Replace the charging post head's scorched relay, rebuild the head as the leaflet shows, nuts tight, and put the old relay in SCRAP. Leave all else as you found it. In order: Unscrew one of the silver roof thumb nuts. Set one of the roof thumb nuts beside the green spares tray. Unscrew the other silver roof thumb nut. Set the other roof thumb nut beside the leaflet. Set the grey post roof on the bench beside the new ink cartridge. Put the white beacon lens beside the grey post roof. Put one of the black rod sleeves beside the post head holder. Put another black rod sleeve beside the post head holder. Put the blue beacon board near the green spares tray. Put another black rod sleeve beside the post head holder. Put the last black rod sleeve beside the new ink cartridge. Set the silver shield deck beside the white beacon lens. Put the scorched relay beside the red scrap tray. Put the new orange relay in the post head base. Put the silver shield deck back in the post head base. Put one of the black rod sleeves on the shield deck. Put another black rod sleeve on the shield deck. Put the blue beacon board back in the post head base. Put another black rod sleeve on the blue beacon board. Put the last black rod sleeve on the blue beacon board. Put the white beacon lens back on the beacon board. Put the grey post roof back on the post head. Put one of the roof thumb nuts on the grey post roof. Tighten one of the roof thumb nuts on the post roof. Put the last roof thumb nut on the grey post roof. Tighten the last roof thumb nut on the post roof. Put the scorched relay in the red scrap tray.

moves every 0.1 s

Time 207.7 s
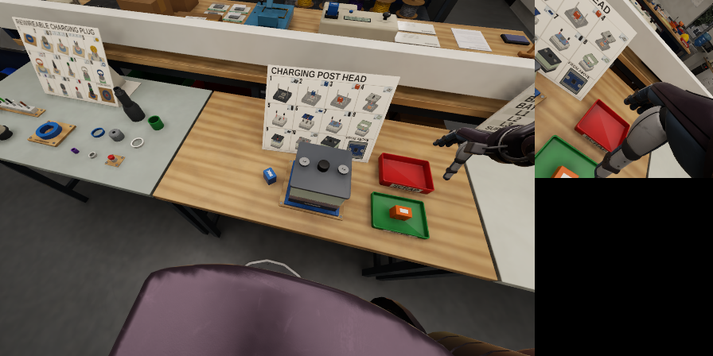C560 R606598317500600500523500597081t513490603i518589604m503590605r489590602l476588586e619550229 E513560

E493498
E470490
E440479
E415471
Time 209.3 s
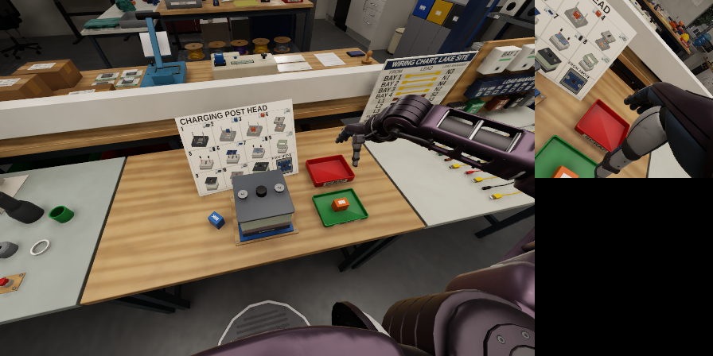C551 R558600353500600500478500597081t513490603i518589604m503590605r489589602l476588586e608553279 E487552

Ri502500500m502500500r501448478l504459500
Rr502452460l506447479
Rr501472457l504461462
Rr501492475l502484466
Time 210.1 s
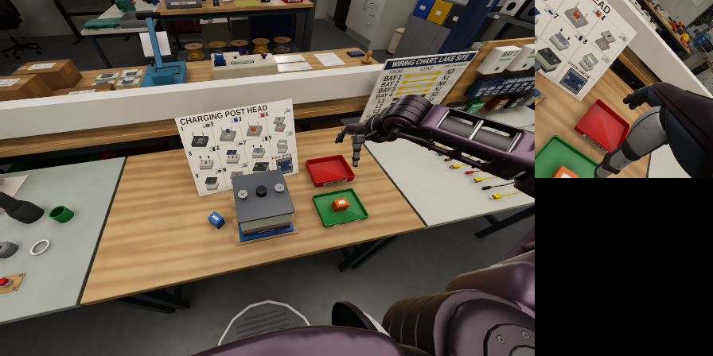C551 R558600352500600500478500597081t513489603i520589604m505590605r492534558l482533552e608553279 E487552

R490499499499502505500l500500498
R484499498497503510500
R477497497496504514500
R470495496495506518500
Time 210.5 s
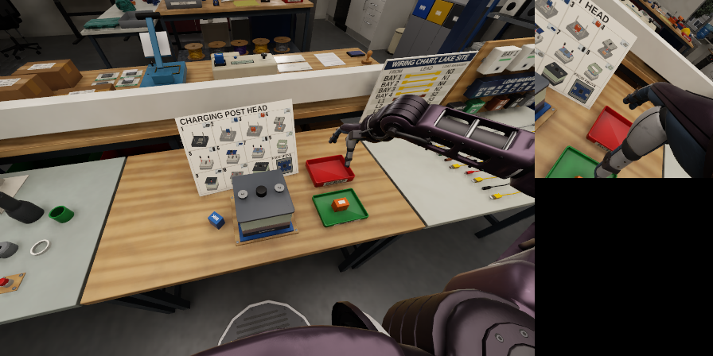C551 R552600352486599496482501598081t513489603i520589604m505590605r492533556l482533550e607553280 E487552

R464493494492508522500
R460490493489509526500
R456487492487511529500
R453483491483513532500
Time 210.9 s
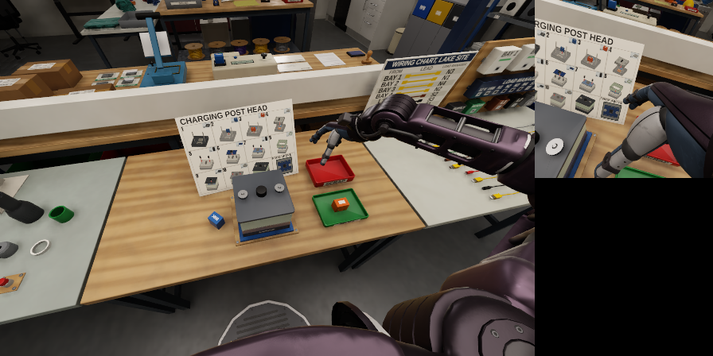C551 R534595349450586487494512599081t513489603i520589604m505590605r492533556l482533550e606554284 E487552

R451478490479515535500
R452474490475516536500
R453470491470517537500
R456468493464519539500
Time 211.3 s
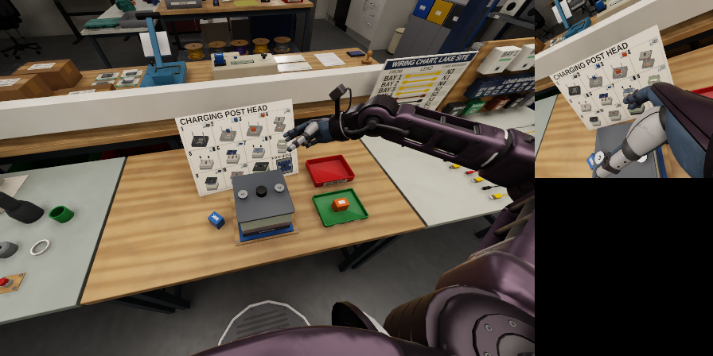C551 R512583345411541480501547588081t513489603i520589604m505590605r492533556l482533550e602555289 E487552

R459466496459520539500
R464466499456520538500
R469469503452520537500
R474472506447521537500
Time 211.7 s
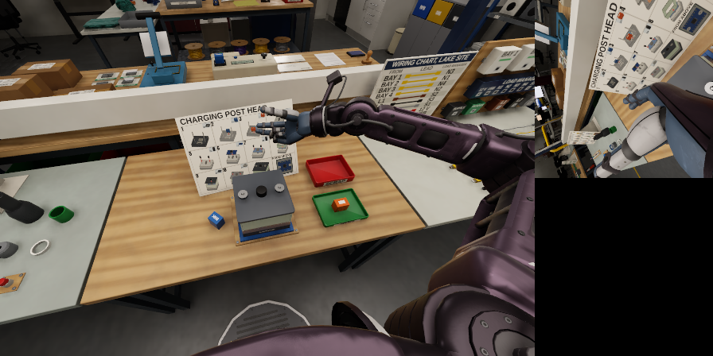C551 R496567345402479504482588543081t513489603i520589604m505590605r492533556l482533550e598557294 E487552

R478478510443521536500
R482485512441521535500
R485492513439521534500e484454513
R489499513436523534500e482464512
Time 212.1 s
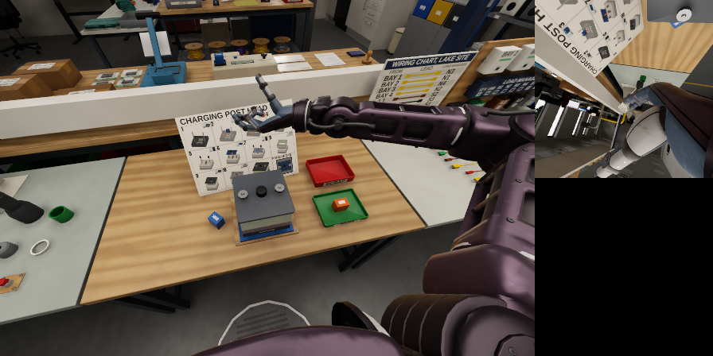C551 R489559351426459554443580482081t513489603i520589604m505590605r492533556l482533550e593547300 E487552

R492509518427529536500e481476513
R496519519421533537500e480480513
R498525510432530532500e484485510
R499526502441529529500e484487509
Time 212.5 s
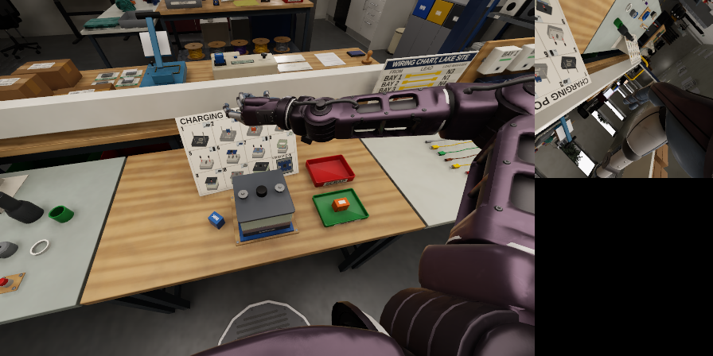C551 R489567358468513594406509467081t513489603i520589604m505590605r492533556l482533550e585539305 E487552

R502527498446530527500e484488508
R504527495451532525500e484489507
R507528492454534523500e484488506
R509527490460535520500e485487505
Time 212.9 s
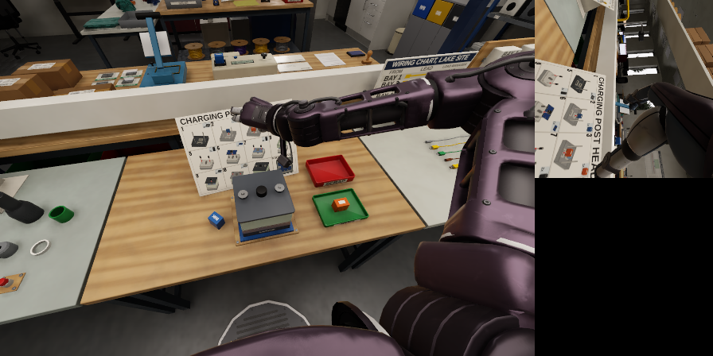C551 R492581356493572569409467525081t513489603i520589604m505590605r492533556l482533550e578534308 E487552

R511525488465537517500e484487505
R513522487469538515500e485488504
R515520486473537513500e487487502
R516517485478535510500e488489502
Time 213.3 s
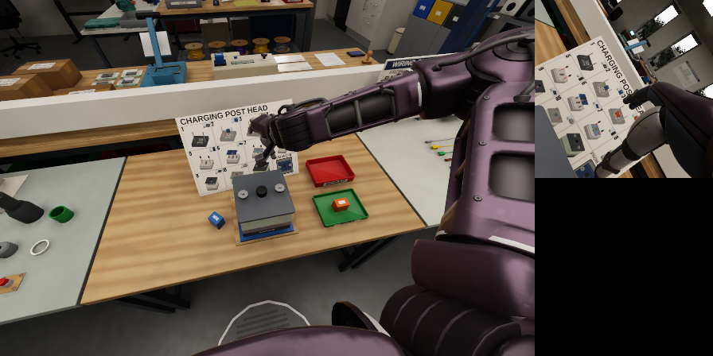C551 R498592350500595530447475581081t513489603i520589604m505590605r492533556l482533550e573529309 E487552

R516514485482534507500e488490502
R515512486486532505500e488491502
R515509487489529504500e490492501
R514507489492525502500e492493501
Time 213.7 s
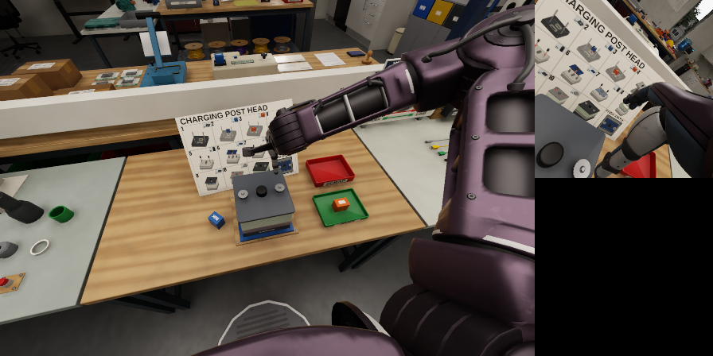C551 R506598344500600508493492599081t513489603i520589604m505590605r492533556l482533550e568525310 E487552

R512505490494521501500e492492500
R510503491496518500500e494494500
R508502492497514500500e496497500
R505501494498509500500e497498500
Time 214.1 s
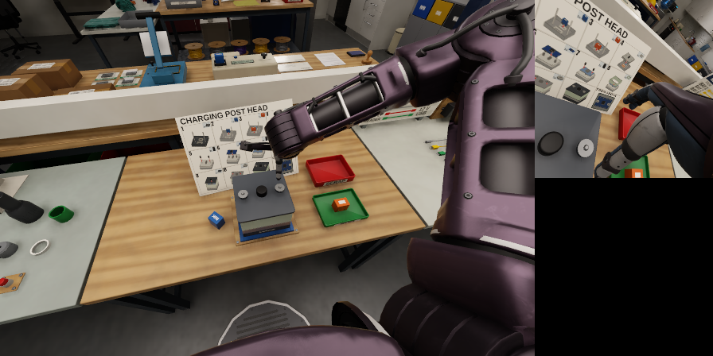C551 R511599340500600501518499598081t513489603i520589604m505590605r492533556l482533550e565523310 E487552

R503501497499505500500e498498500
hold
hold
R499499499
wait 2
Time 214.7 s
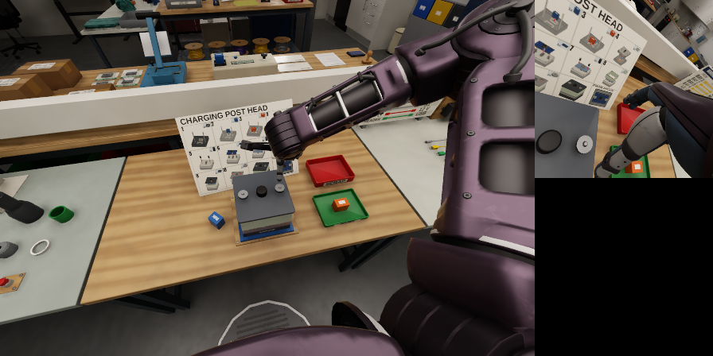C551 R512600340500600500525500597081t513489603i520589604m505590605r492533556l482533550e565522310 E487552

hold
R499500498
R498499498
hold
R499499499
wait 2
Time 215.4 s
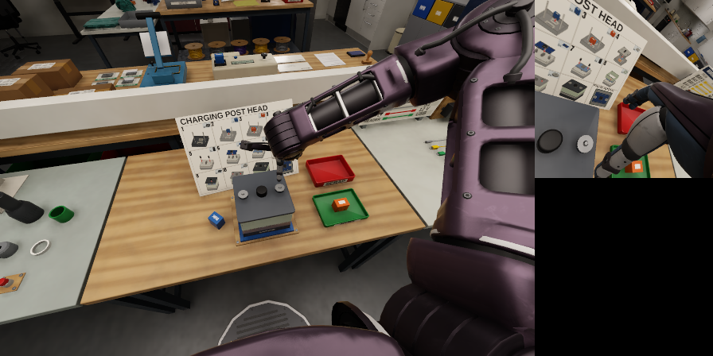C551 R512600339500600500525500597081t513489603i520589604m505590605r492533556l482533550e565522310 E487552

R499521499500501499500t500510501i500487501m500489500
R499539499t500512501i500485501m500488500
R499537499t500512501i500487501m500488500
R500525499t500509500i500499500m500493500
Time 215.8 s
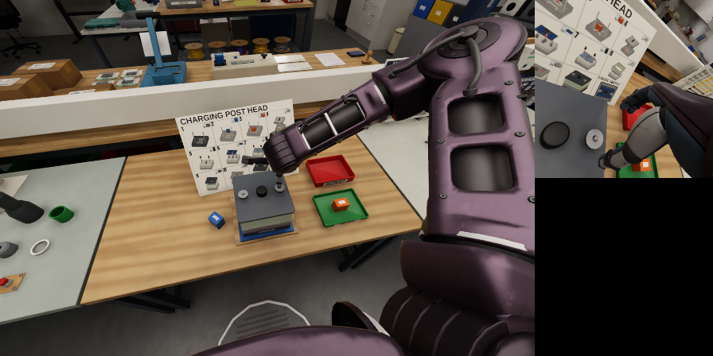C551 R512612339501600500525500597064t513500605i520575605m505578605r492533556l482533550e562530314 E487552

R500512498t500515500i500494500m500492499r500501498l501500499
Rt500505500i500497500m500496500r500501499
Rt500502500m500496500
R499500499t500508499i500497500m500495500
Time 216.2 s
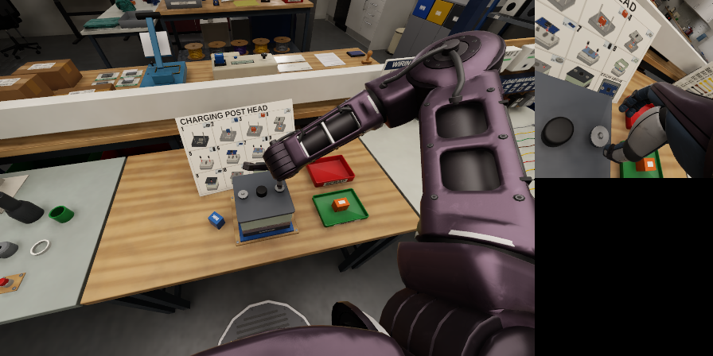C551 R512615339500600500525500597050t513509605i520571606m505572605r492534555l483533550e561533315 E487552

R498502499t500504500i500496500m500495500
R496511497t500504500m500495500l500500501e493506504
R493520495500499501500t500503500i500496499m500495500e490512506
R494522496i500495500m500495500e491515506
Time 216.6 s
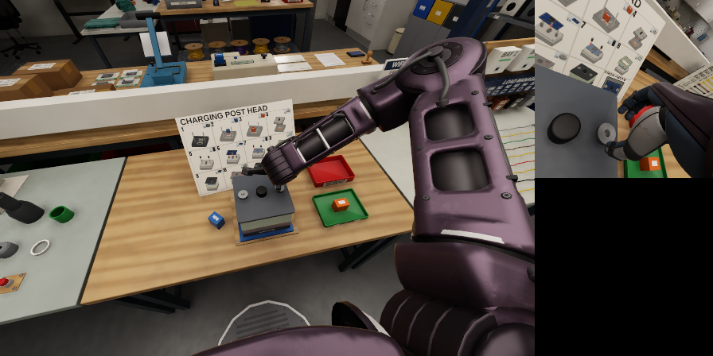C551 R510620338500600500525500597040t513514605i520567606m505566605r492534555l482533550e559535317 E487552

R497519498500499500500t500504500i500495500m500495500
R499512499t500503500i500495500m500495500
R500506499t500503500i500495500m500495500
Rt500504500i500495500m500495500
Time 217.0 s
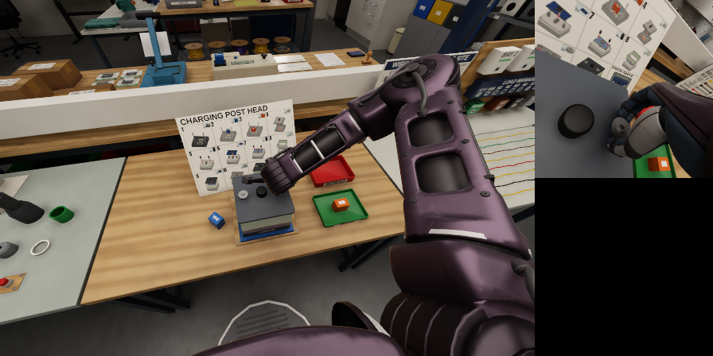C551 R510626338500600500524500597030t513518604i520561605m505560605r492534555l482533550e557540318 E487552

Rt500504500i500495500m500501500
Rt500504500i500495500
Rt500501500i500499500m500499500
Rt500506499i500496499m500495499l500500499
Rt501510497i499494498m500493498r500500497l500500498
hold
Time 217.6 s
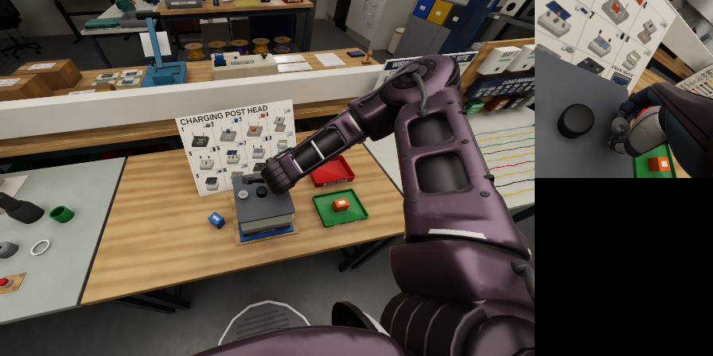C551 R510626338500600500524500597024t513522604i520558605m505559605r492534555l482533550e557540318 E487552

R499500498500496500500t501510497i499494498m500493498l501500498
R499500498500477500500t500510498i499494499r500500498l501500498e521502494
R499499498500457500500r500500498e547512486
R500499497500447501500t500510498r500500498l500500498e560522478
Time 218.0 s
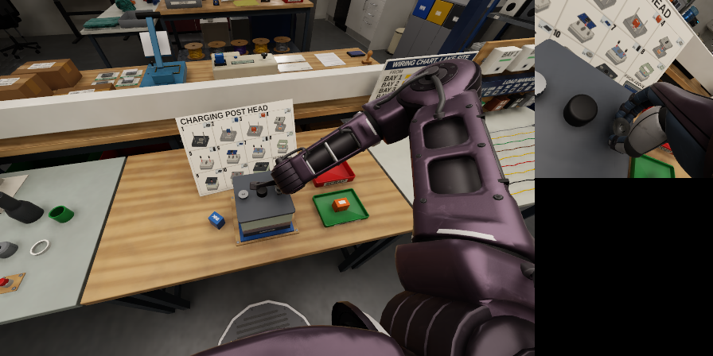C551 R510626338500600499492501600023t513522604i520556605m505559605r492534552l483533547e567542315 E487552

R501500498500445501500t501512497m500493498r500500498l500500498e554523475
R501500498500444500500t501513496i499493498m500492498r500500498e538507479
R500500498500447500500t500514496r500500498l500500498
R500500499501461501500i499492498r500501498
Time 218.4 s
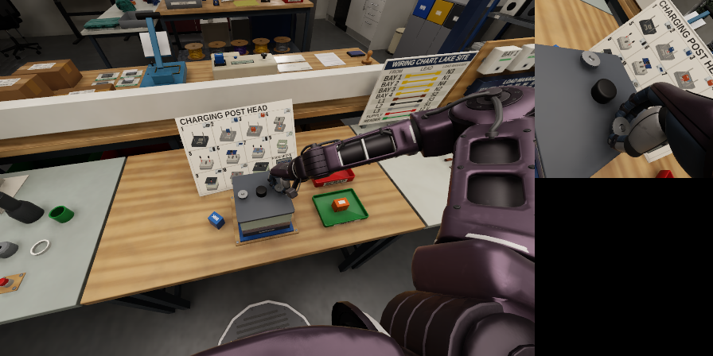C551 R510626337501600499422501563022t513523604i520557605m505559605r492534549l482533545e581543308 E487552

R500499500500477501500m500491497l500501498e486477504
R500500500500485500500e491488503
R500500500500487500500e495496502
R500500500500487500500r499501499l500501499e501502500
